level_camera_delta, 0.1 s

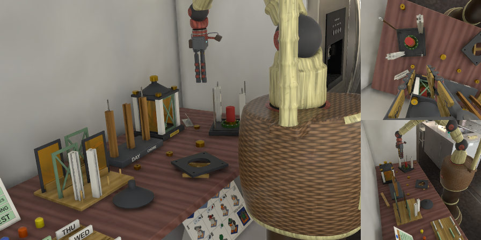R 66 432 1903, 1 100 1, -24 1 -97, 35. Base. Camera 697, -2 31 95, 100 7 0

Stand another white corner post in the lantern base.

R469502454499502501500 B500500500
